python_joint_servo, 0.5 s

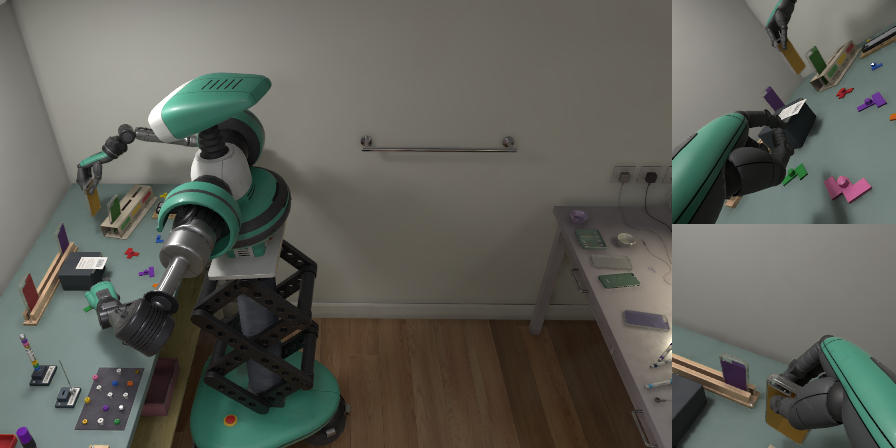R joints 23 52 -11 108 68 -56 24, 542 -236 195, 8 49 -87, 99 7 14, 0, tips 15 41 124, 21 53 126, 4 51 124, -13 47 121, -28 50 110. L joints 61 83 -100 125 48 9 7, 369 144 74, 29 -41 -87, -50 71 -50, 0, tips 33 -78 94, 29 -110 121, 5 -40 64, -10 -37 58, -22 -37 54. Torso joints 255. Base. Camera -348 1343 1322, 4 -79 -61, -100 -5 0
right.servo_j([0.399, 0.916, -0.195, 1.886, 1.192, -0.982, 0.421])
right.gripper.move(0.000)
right.move_thumb(0.015, 0.041, 0.124)
right.move_index(0.021, 0.053, 0.126)
right.move_middle(0.004, 0.051, 0.124)
right.move_ring(-0.013, 0.047, 0.121)
right.move_little(-0.028, 0.050, 0.110)
left.servo_j([1.068, 1.441, -1.753, 2.189, 0.842, 0.163, 0.124])
left.gripper.move(0.000)
left.move_thumb(0.033, -0.078, 0.094)
left.move_index(0.029, -0.110, 0.121)
left.move_middle(0.005, -0.040, 0.064)
left.move_ring(-0.010, -0.037, 0.058)
left.move_little(-0.022, -0.037, 0.054)
torso.move(0.255)
base.move(0.000, 0.000, 0.000)

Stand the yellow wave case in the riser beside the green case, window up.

right.servo_j([-0.067, 1.051, 0.256, 1.915, 1.447, -0.911, 0.211])
right.move_thumb(0.016, 0.059, 0.117)
right.move_index(0.020, 0.041, 0.121)
right.move_middle(0.004, 0.051, 0.123)
right.move_ring(-0.012, 0.046, 0.121)
right.move_little(-0.028, 0.049, 0.109)
left.servo_j([1.068, 1.442, -1.753, 2.190, 0.841, 0.163, 0.124])
left.move_thumb(0.033, -0.078, 0.095)
left.move_index(0.029, -0.109, 0.122)
left.move_little(-0.022, -0.037, 0.055)
